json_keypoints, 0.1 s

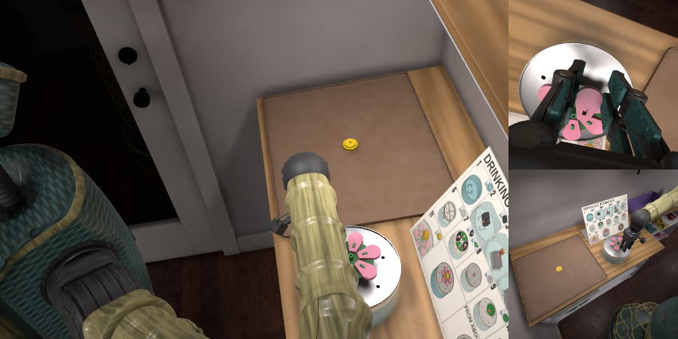R 470 -326 181, 0 0 -100, 55 84 1, 31. Base. Camera 90 -832 1142, 33 59 -74, 76 -63 -16
{"arm": {"points": [469.5, -326.7, 300.8, 456.1, -347.3, 180.6, 483.8, -305.1, 180.9]}, "base": [0.0, 0.0, 0.000]}

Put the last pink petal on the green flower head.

{"arm": {"points": [461.5, -338.5, 289.6, 457.0, -347.0, 169.5, 466.3, -329.3, 169.6]}}
